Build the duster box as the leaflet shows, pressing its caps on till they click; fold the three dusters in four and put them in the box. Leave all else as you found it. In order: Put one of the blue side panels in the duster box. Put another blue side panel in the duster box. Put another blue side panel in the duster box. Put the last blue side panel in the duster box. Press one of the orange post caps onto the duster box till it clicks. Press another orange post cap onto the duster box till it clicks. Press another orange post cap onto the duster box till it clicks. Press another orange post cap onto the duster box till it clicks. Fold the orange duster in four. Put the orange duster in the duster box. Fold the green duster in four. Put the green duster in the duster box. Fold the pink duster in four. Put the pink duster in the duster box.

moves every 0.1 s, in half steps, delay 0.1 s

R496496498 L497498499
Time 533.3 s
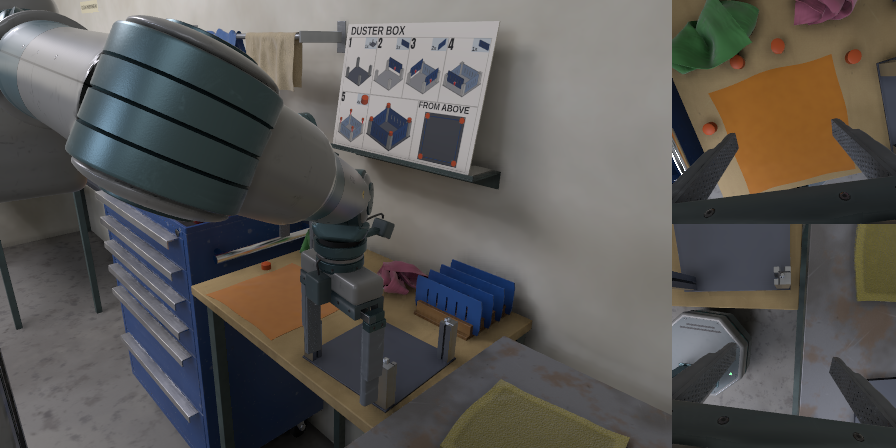C522 R502620395500600500558500418128e477518322 L479620512500600500558500418128e416548569

L496498501
L494498502 B501499500
L491498504 B502498500
L489498505 B502496500
L486498505 B503495500
L483498504 B504495500
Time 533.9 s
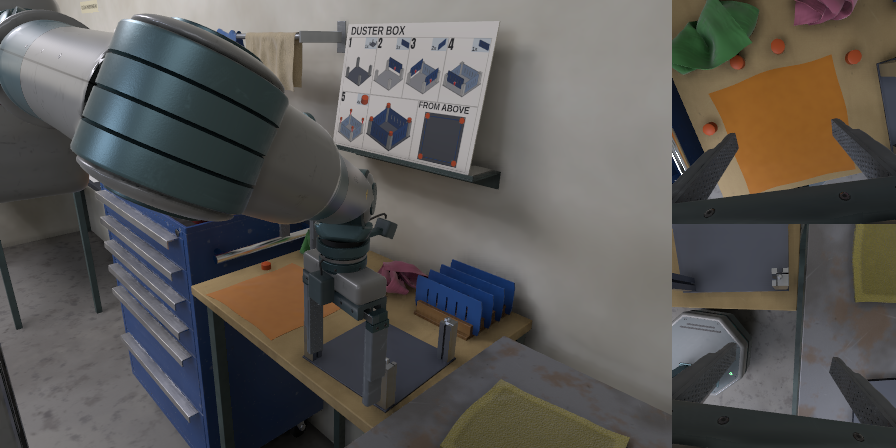C522 R504620395500600500558500418128e478518321 L479620513500600500558500418128e416548570

L479498505 B505494500
L475500510 B505493500
L474498511 B506492500
L471498510 B506491500
L468498510 B507490500
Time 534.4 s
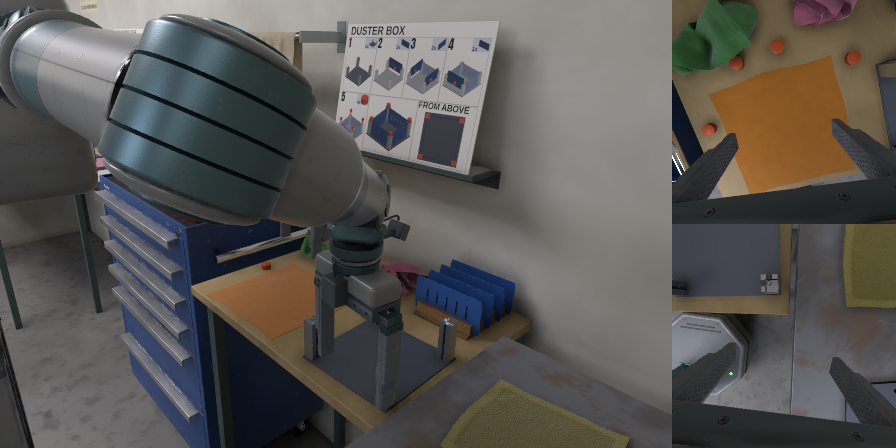C522 R508620393500600500558500418128e482518320 L480620513500600500558500418128e418549571

L465498509 B507489500
L465498512 B508488499
L461498514 B508488500
L460498513 B509488500
L458500517 B509488500
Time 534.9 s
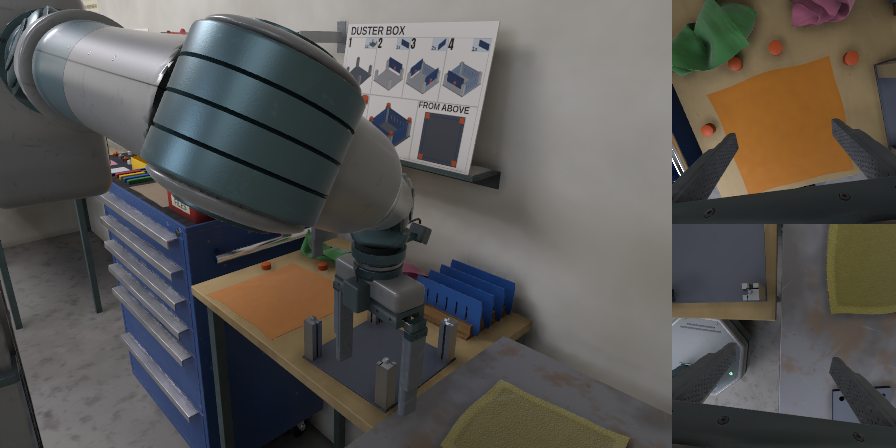C522 R515620390500600500558500418128e489518317 L480620512500600500558500418128e420549573

L457498515 B509487500
L457498515 B509487500
L456498513 B510486500
L456500513 B510486499
L457500515 B510486499
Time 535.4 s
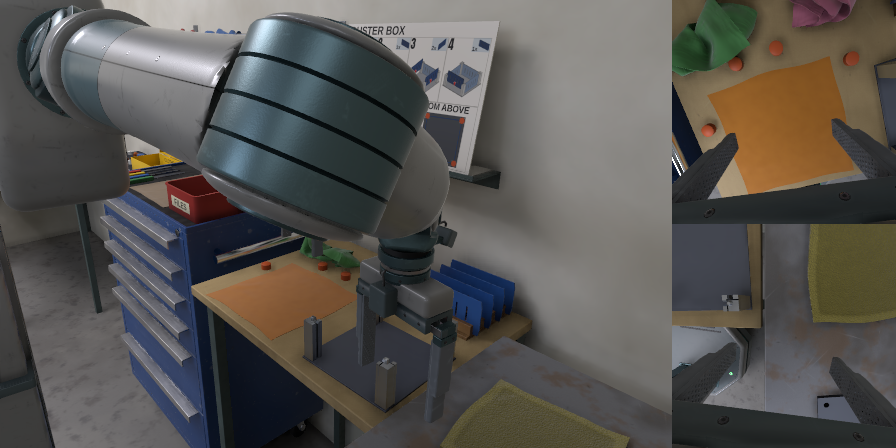C522 R524620387500600500558500418128e497518314 L480620512500600500558500418128e423549575

L457498515 B509487500
L455498516 B509487500
L455498516 B509487500
L457498515 B509487500
L461498514 B509488500
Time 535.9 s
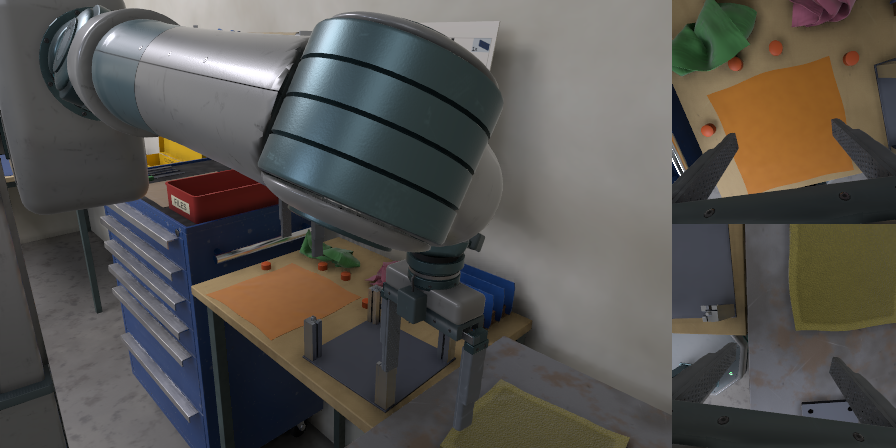C522 R532620384500600500558500418128e506518311 L480620512500600500558500418128e425549576

L463498513 B508489500
L463500513 B508489500
L463500513 B507489500
L466498511 B507490500
L470498509 B506491500
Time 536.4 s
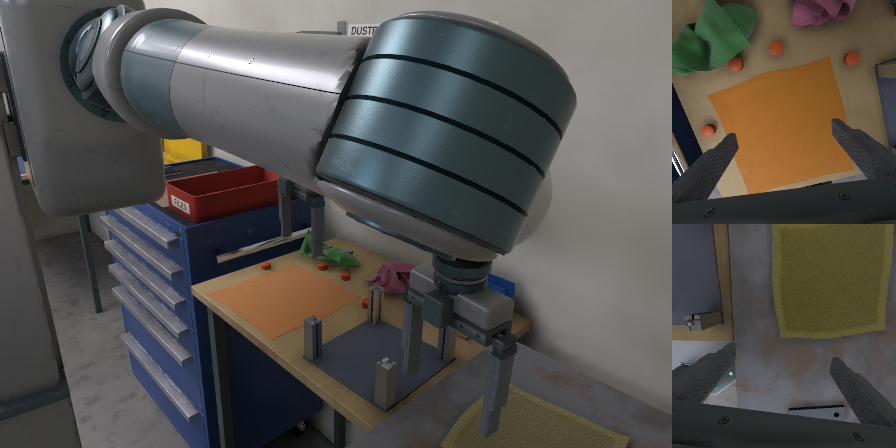C522 R539620382500600500558500418128e513518308 L480620512500600500558500418128e426549578

L472498509 B506492500
L474500508 B505493500
L477498509 B504494500
L478498507 B503495500
L482498505 B503496500
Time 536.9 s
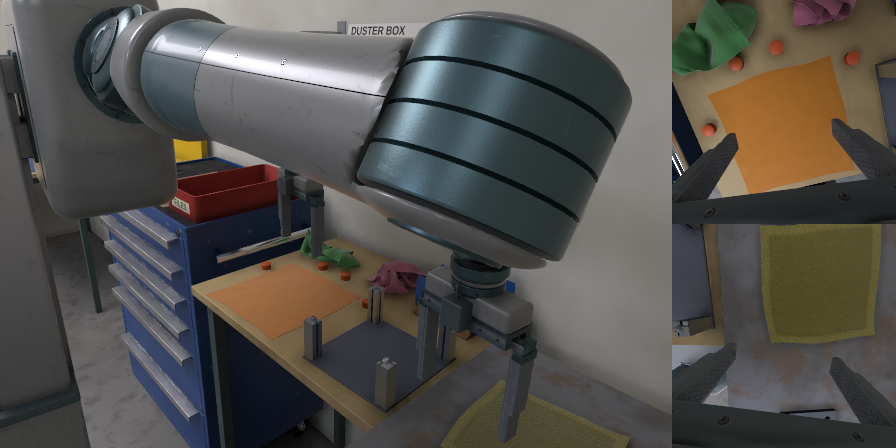C522 R544620380500600500558500418128e518518307 L480620512500600500558500418128e426549578

L485498503 B502497499
B502498499
L494500502
hold
hold
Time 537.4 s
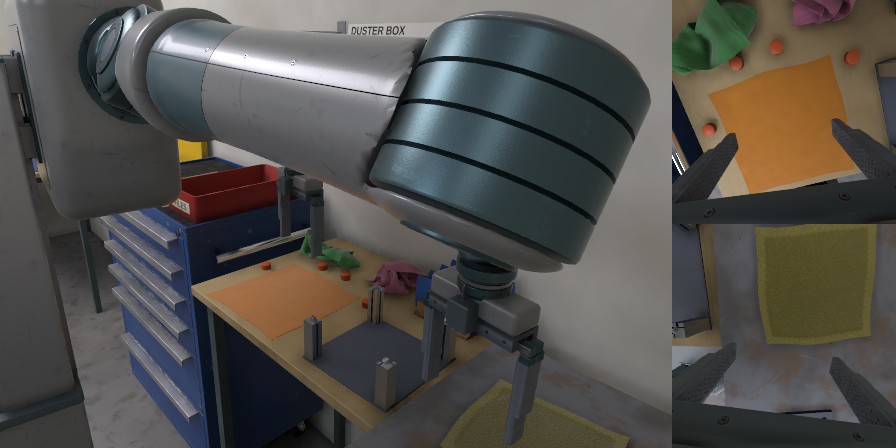C522 R545620379500600500558500418128e519518306 L480620512500600500557500418128e427549579

hold
hold
hold
R498496501502498499500e480548489
R499496513502492499492e468598485
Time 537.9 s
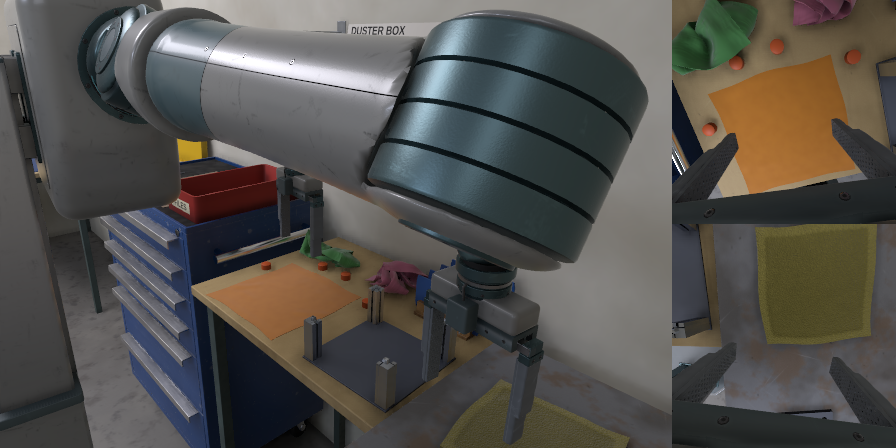C522 R545620379500600500558500418128e519518306 L479620512500600500557500418128e427549579

R501498530504484499500e471620493
R504498545507474500493e485616510
R509498562509468499500
R512498574511462498492
R514498580512460497500
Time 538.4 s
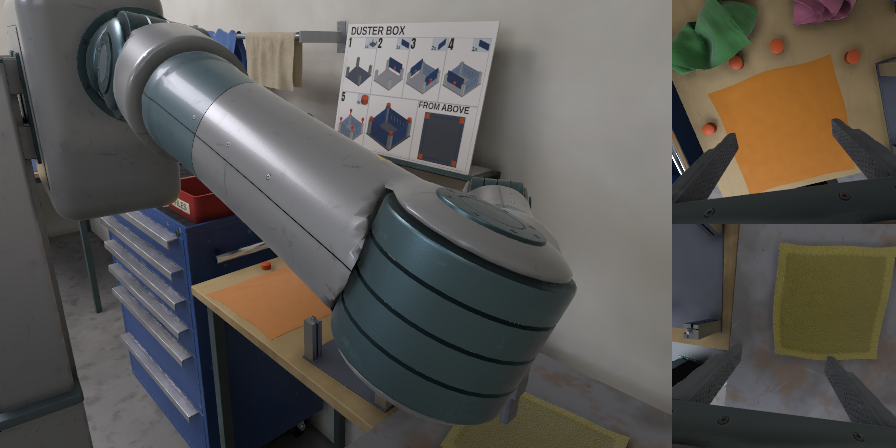C522 R547620387500600504569503428105e515538306 L479620512500600500557500418128e427549579

R512500581513458498492
R512498581513458498500
R512498581513458498493
R511498580513458498500
R511498580512458497492
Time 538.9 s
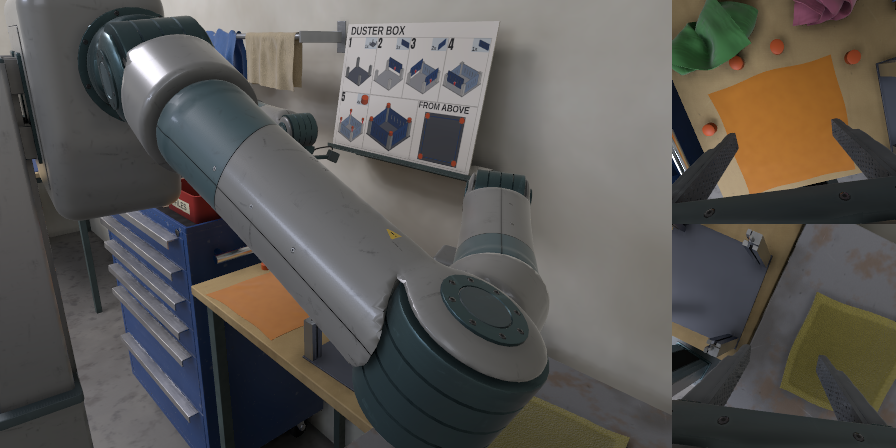C522 R550620404498599513588508453090e518555315 L479620512500600500558500418128e427549579

R511498580512458497500
R512498581513460498492
R511498580513460498500
R511498580513458498493
R511498580513458498500
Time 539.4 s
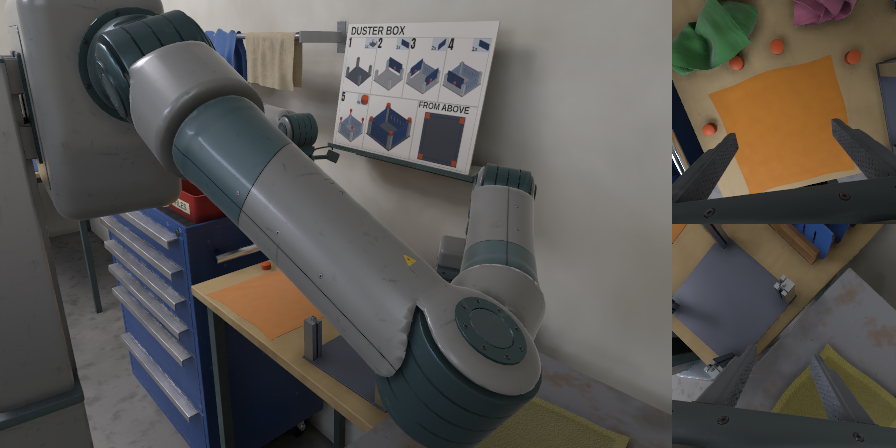C522 R553620421494598521598510482067e524565328 L479620512500600500558500418128e427549579

R511498580512458497492
R510498578512458497500
R510498578512458497492
R508498579513460498500
R509498581513460498493
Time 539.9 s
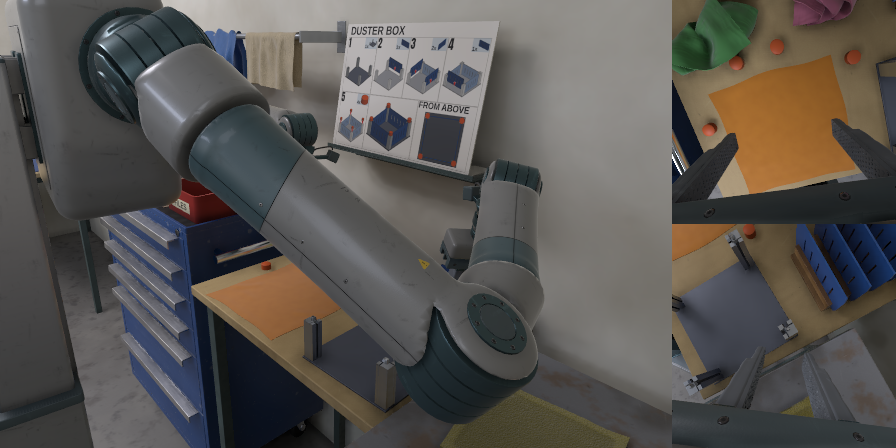C522 R556620437488596527599509514051e529572342 L479620512500600500558500418128e427549579

R510498578513460498500
R510498578513458498492
R510498578512458497500
R510498578512458497493
R510496578512460497500
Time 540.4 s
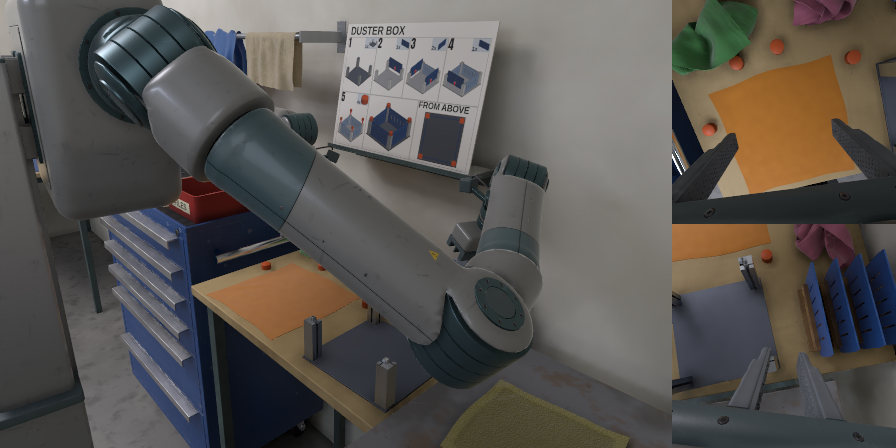C522 R558621454479593530590506543029e534575357 L479620512500600500558500418128e427549579

R510498575513462498496
R510502571511466498500
R511506565509472499500
R510510556506482498500
R510510546
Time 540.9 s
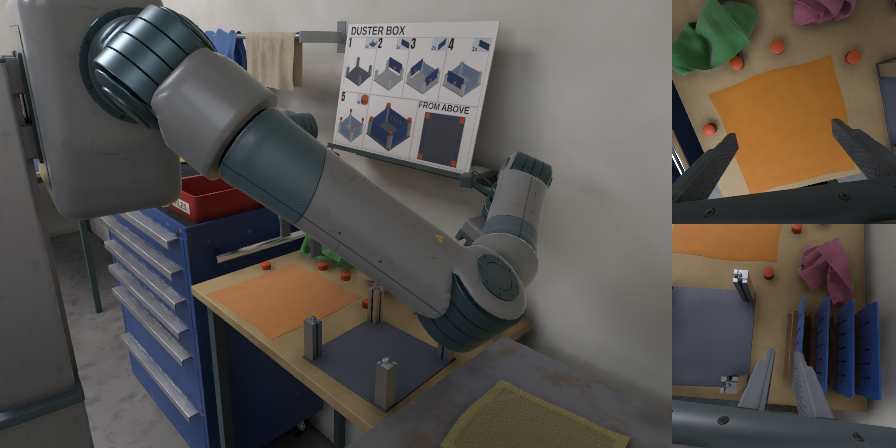C522 R561621469472591531576501565025e539576373 L479620512500600500557500418128e427549579

R505510533502496499500
R505506521
hold
hold
hold
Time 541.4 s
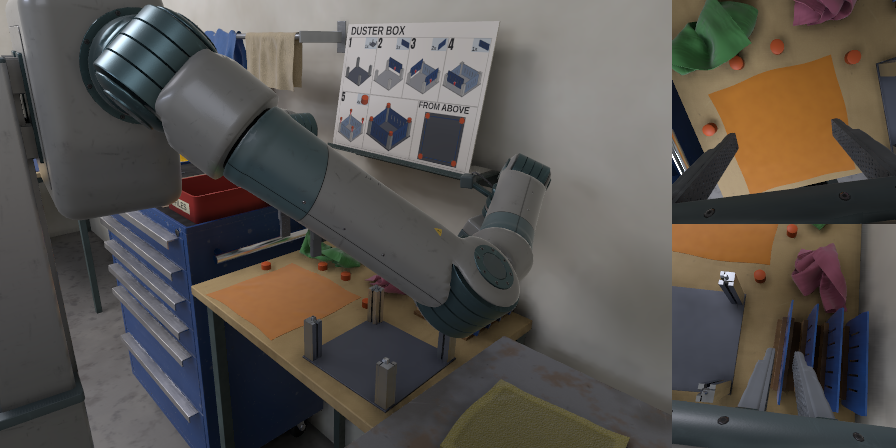C522 R562623475471591531574500567025e539576381 L479620512500600500557500418128e427549579

hold
hold
hold
R497496499
R494496499
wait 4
R497502502
R495508503500500500497
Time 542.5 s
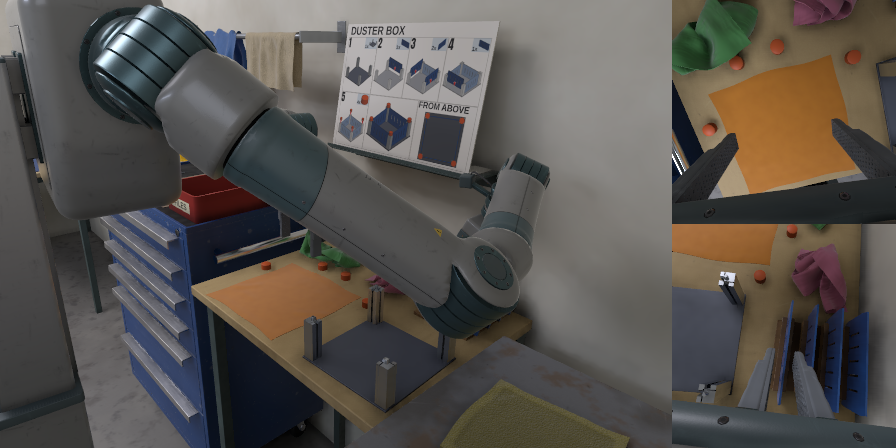C522 R562623475472591531574500567025e539576380 L479620512500600500558500418128e427549579

R491520508
R488530511
R487536513
R486540515
R486538515
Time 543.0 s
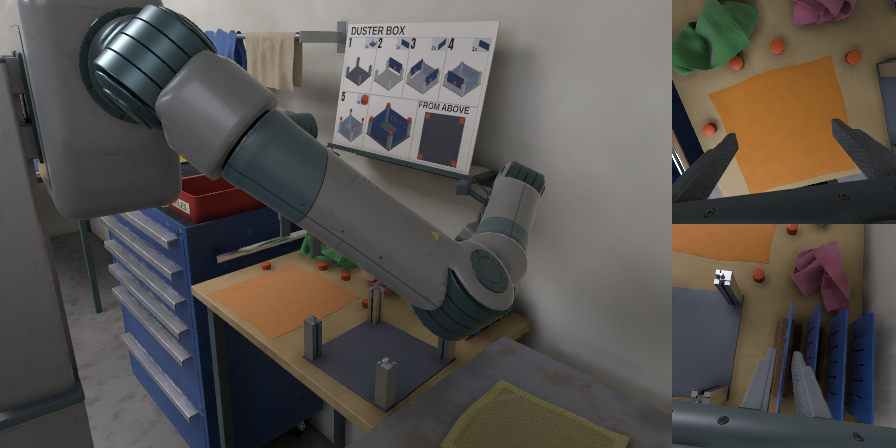C522 R561628476471591531574500567022e538578382 L479620512500600500558500418128e427549579

R487532513
R491522508
R493512505
hold
hold
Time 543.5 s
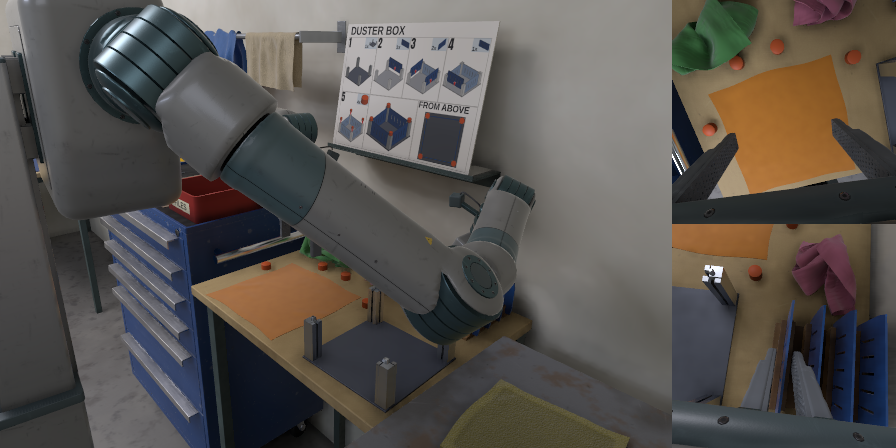C522 R559634479471591531574500567022e536581384 L479620512500600500557500418128e427549579

hold
R497498499499500498494
hold
hold
hold
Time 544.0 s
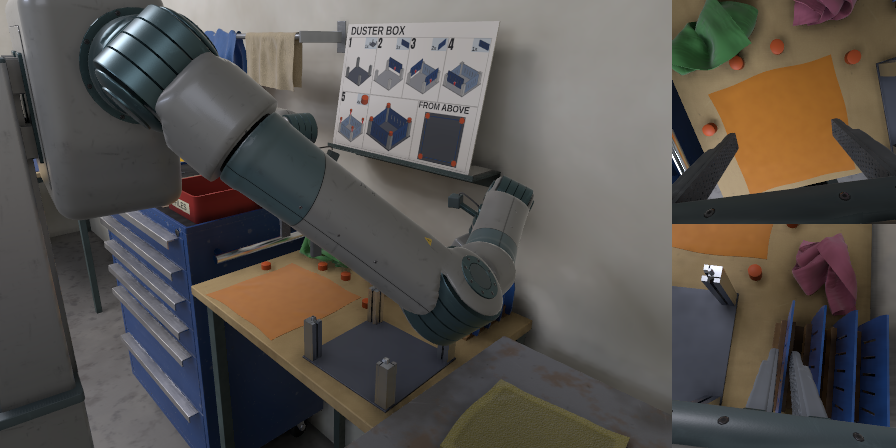C522 R559635479472591531574500567016e536581384 L479620512500600500557500418128e427549579

R500498500500500500494
hold
R499498498500500500490
R497498499
hold
